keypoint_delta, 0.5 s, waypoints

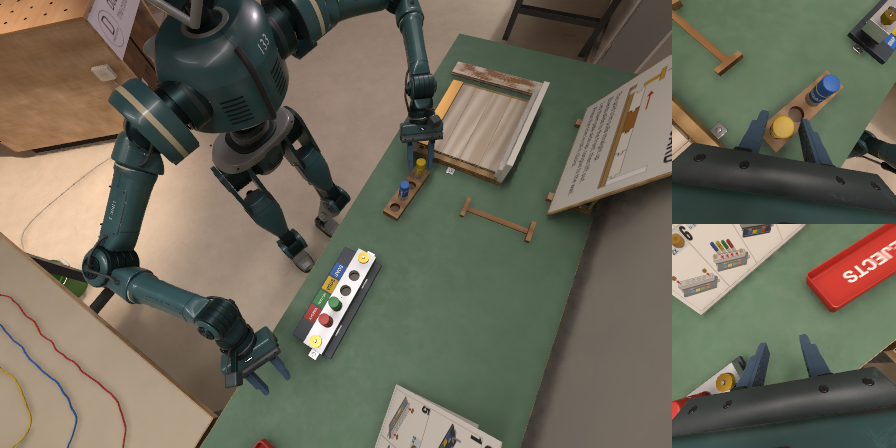R -230 729 -32, 34 77 -54, -84 -1 -54, 43. L 150 764 532, 1 78 -62, -100 0 -1, 43. Base. Camera 1663, -12 90 42, 99 13 0

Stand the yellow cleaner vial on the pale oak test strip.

R500500500 L501502500526501501472501499 B500500500
